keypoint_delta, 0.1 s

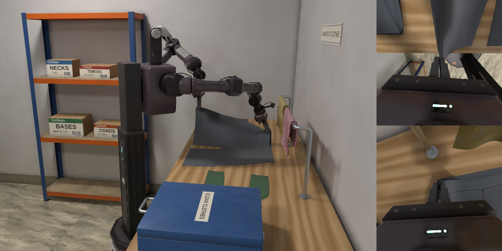R 490 582 2052, 42 91 0, -28 13 -95, 7. L 70 464 2178, 1 100 8, -28 8 -96, 2. Base. Camera 674, 0 26 97, 100 0 0

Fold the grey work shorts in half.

R500500502502500503499501495 L500500502501500504498501495 B497495502
